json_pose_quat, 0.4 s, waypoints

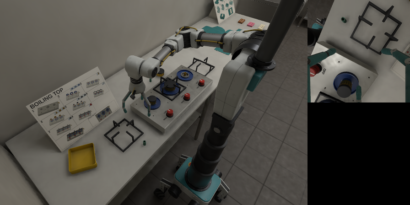R 419 150 140, -1 -1 -100, 100 -1 -1, 137, tips 0 -75 199, 65 38 200, -65 37 200. Base. Camera -93 636 946, 43 -52 -73, -76 -65 1
{"arm": {"position": [0.419, 0.150, 0.140], "rotation": [0.001, 0.711, 0.703, -0.005], "gripper": 0.137, "thumb": [0.000, -0.075, 0.199], "index": [0.065, 0.038, 0.200], "middle": [-0.065, 0.037, 0.200]}, "base": [0.000, 0.000, 0.000]}

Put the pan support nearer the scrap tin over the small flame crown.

{"arm": {"position": [0.409, 0.256, 0.120], "rotation": [0.001, 0.711, 0.704, -0.002], "gripper": 0.157, "thumb": [0.000, -0.085, 0.199], "index": [0.074, 0.043, 0.200], "middle": [-0.074, 0.042, 0.200]}, "base": [0.000, -0.001, 0.000]}
